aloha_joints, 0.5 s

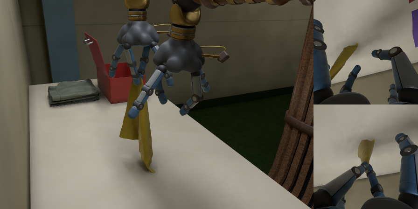R joints 46 110 -110 108 106 -63 21, 659 -215 323, 0 5 -100, 83 56 3, 0, tips 0 -2 180, 116 0 177, 0 12 184, -116 0 177. L joints 28 89 -95 105 88 -79 5, 638 -11 303, 2 -11 -99, -30 95 -12, 55, tips 0 38 178, 141 0 162, 0 -37 179, -140 0 163. Torso joints 453. Base. Camera 965 577 575, -39 -84 -38, -91 42 2
[0.486, 1.560, -1.659, 1.836, 1.535, -1.370, 0.089, 0.28, 0.000, 0.038, 0.178, 0.141, 0.000, 0.162, 0.000, -0.037, 0.179, -0.140, 0.000, 0.163, 0.802, 1.916, -1.920, 1.885, 1.847, -1.104, 0.361, 0.00, 0.000, -0.002, 0.180, 0.116, 0.000, 0.177, 0.000, 0.012, 0.184, -0.116, 0.000, 0.177, 0.453, 0.000, 0.000, 0.000]

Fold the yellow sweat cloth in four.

[0.615, 1.505, -1.647, 1.956, 1.451, -1.260, 0.399, 0.31, 0.000, 0.041, 0.178, 0.146, 0.000, 0.158, 0.000, -0.041, 0.179, -0.146, 0.000, 0.157, 0.808, 1.912, -1.861, 1.871, 1.841, -1.184, 0.417, 0.00, 0.000, 0.021, 0.164, 0.116, 0.000, 0.177, 0.000, -0.031, 0.156, -0.116, 0.000, 0.177, 0.454, 0.000, 0.000, 0.000]
